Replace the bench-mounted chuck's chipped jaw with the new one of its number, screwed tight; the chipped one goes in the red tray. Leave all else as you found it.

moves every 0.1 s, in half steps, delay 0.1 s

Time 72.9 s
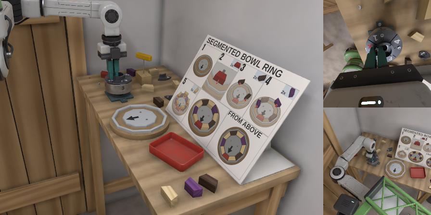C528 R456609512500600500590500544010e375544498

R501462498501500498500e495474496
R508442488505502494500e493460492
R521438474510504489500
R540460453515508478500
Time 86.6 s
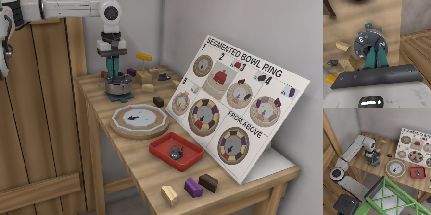C528 R455607512500600500410500456010e374549498

R500510500
R500504500
R500502500
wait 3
R500500500500500500510
R500500500500500500509
hold
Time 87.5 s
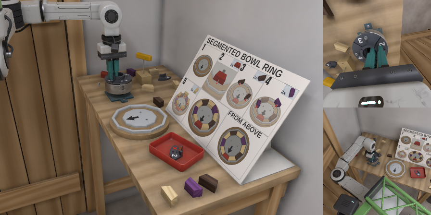C528 R455609512500600500410500456010e374550498

hold
hold
hold
R500496500
R501484498
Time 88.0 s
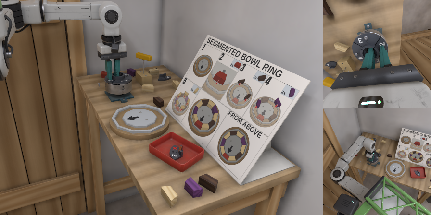C528 R455609512500600500410500456019e374550498

R499470502500502500504
R491458509500508500500e491472496
R478458523500516500500
R459482545500532500500
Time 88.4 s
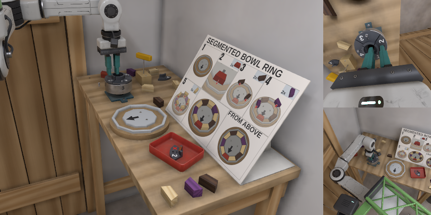C528 R455603513500600500409500458019e374547498

R443514564500546500500
R435534571500552500500
R439540568500552500500e473520492
R456548552500538500500
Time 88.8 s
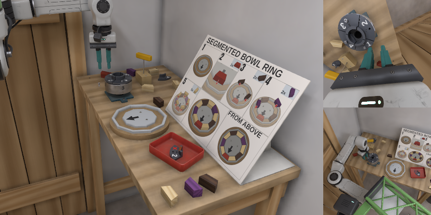C528 R442605527500600500400500492023e365550495

R472550531502522501500
R488542512502512501500
R496530505
R499516502
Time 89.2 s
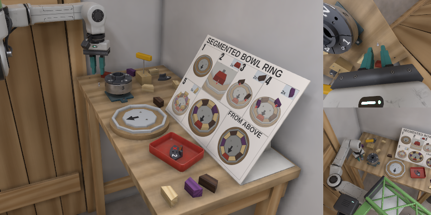C528 R437614533500600500400500507023e364554495

R500508500
hold
hold
hold
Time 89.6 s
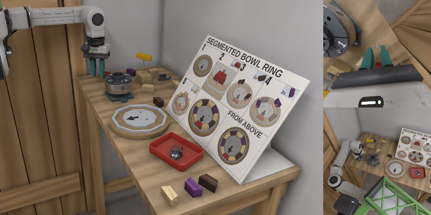C528 R437617533500600500400500507023e364555495

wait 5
R500512500
R500526500
R501534498
R499534497
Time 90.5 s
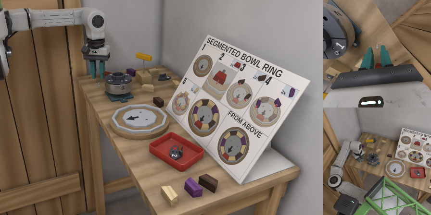C528 R437620533500600500400500507023e364558495

R498528499
R500518500e502502501
R500508500e502498501
R500502500
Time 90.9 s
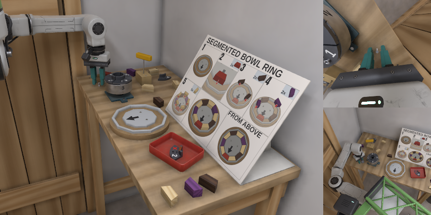C528 R437626533500600500400500507023e364560495

hold
hold
R500500500500500500477
hold
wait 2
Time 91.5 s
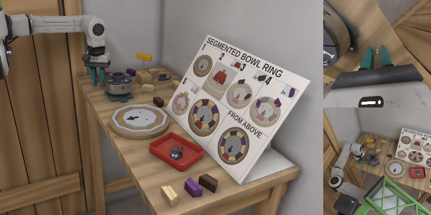C528 R437626533500600500400500507023e364560495

hold
hold
hold
hold
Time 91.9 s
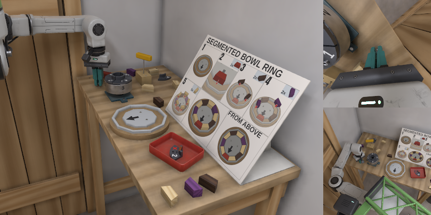C528 R437626533500600500400500507007e364560495

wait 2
R501478498500502500500
R503454495500506500500
R510434483500522500500
R517428468500540500500
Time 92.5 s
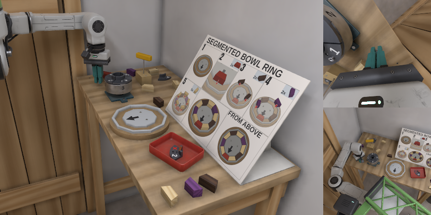C528 R438619532500600500401500511007e364556495

R526430455500558500500e506456501
R530434446500570500500e510456502
R534438441497574501500
R534440443498574499500
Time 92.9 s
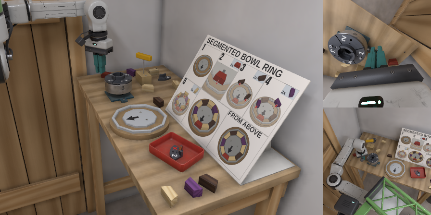C528 R442607524500600501412500547007e365550495

R532454447500570500500
R528462451500562500500e518478504
R521490466499544502500
R511514481500526500500
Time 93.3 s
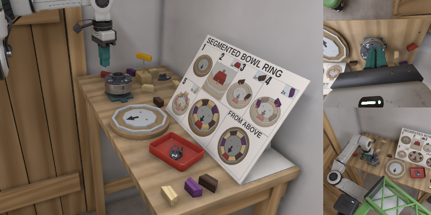C528 R449596511500600500450500587007e369544496

R504524491500512500500
R502520496500504500500
R501514498
hold
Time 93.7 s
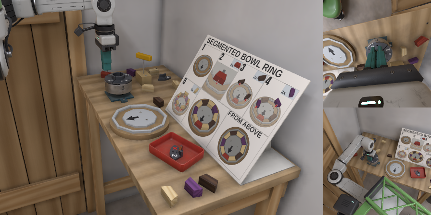C528 R450600510500600500457500591007e369547496

hold
hold
R500500500
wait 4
R500510500
R500520500
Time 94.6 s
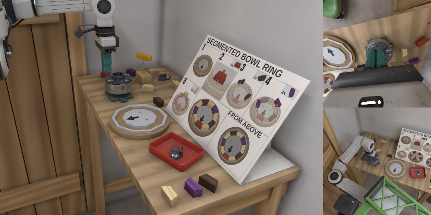C528 R450601510500600500457500590007e369548496

R500526500
R500526500
R500520500
R500512500
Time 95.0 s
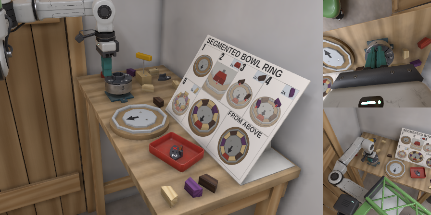C528 R450606510500600500457500590007e369551497

R500506500
hold
hold
hold
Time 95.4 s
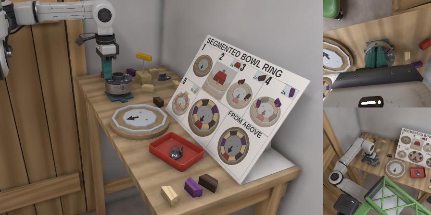C528 R450608510500600500457500590007e369552497

R500504500
R500508500500500500514
hold
R500502500
hold
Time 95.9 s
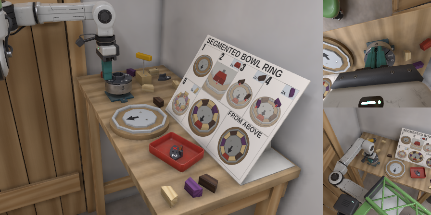C528 R450609510500600500457500590010e369552497

hold
hold
R500496500
R500486500
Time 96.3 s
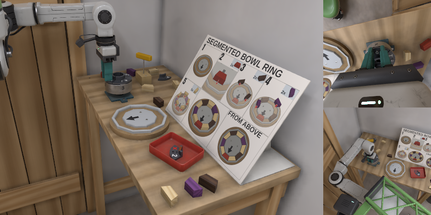C528 R450609510500600500457500590021e369552497

R502472501501500498540e503478499
R514458518510494494540
R529452538519488489540
R547454560523482484540
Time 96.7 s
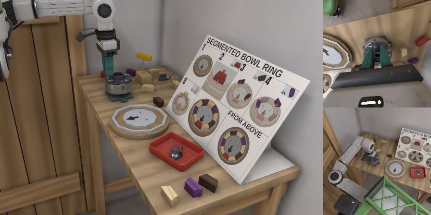C528 R453601514504600507453496588021e370547497

R560462575526478482540
R564466579520474485540e543484512
R563466578510474487540e556482513
R561468577499474493540
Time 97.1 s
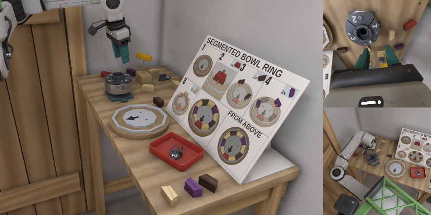C528 R466593530512597521438491578055e379543499

R558472574489474499539
R552474562481478507500
R544476552478480509500
R537482544478482509500
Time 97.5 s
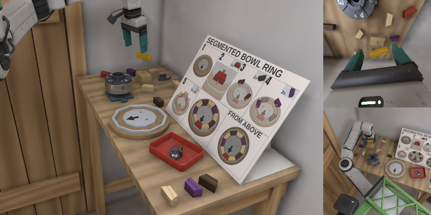C528 R477587544506599511426497567091e401541500

R528496533480486510500
R520508523485490508500
R511516510
R503518504499498502500
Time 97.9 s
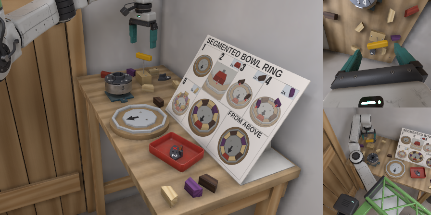C528 R482588549501600500421501561094e417542498

R500512500
hold
R500500500
hold
